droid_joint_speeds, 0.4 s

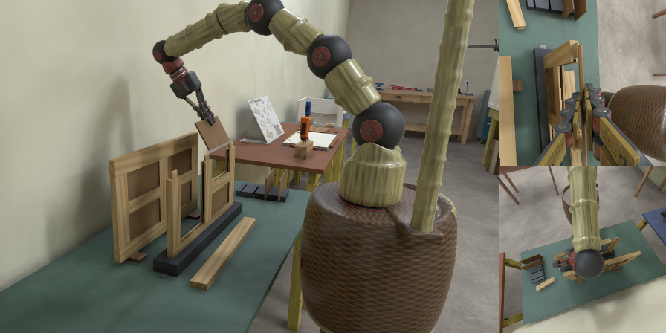R joints 33 42 10 60 -20 96 -105, 514 -418 395, -55 -4 -83, -81 27 52, 5. Torso joints 297. Base. Camera 350 959 627, 1 -96 -28, -100 -2 4

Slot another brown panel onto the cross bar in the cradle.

[-0.02, 0.21, -0.08, -0.22, -0.05, 0.27, -0.06, 1.00, 0.000, 0.000, 0.000, 0.000]
